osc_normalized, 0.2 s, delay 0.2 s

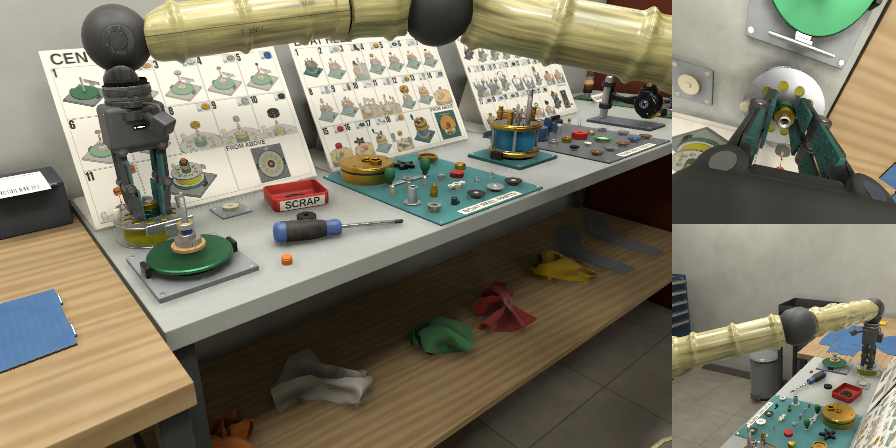R 997 -164 54, 0 0 -100, 74 67 0, 27. Base. Camera 641 521 313, 10 -91 -39, -100 -9 -3

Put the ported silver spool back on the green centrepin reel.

[0.001, -0.001, 0.144, 0.000, 0.000, 0.000, 1.00, 0.000, 0.000, 0.000]
